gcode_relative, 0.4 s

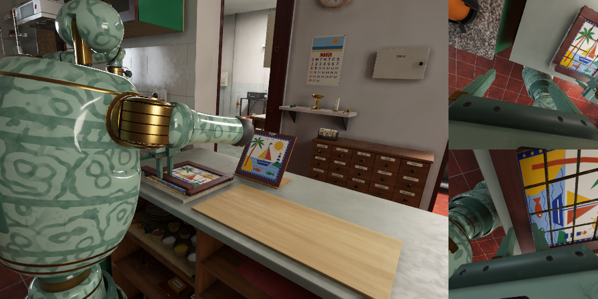R 365 -15 71, 0 -1 -100, 99 -12 0, 34. L 400 305 294, 0 0 -100, 0 -100 0, 110. Base. Camera -278 -662 413, 82 50 -26, 53 -84 6

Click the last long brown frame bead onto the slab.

T1 G91 G1 X-4.3 Y12.3 Z-5.4 A0.0 B0.0 C0.0 S21.1
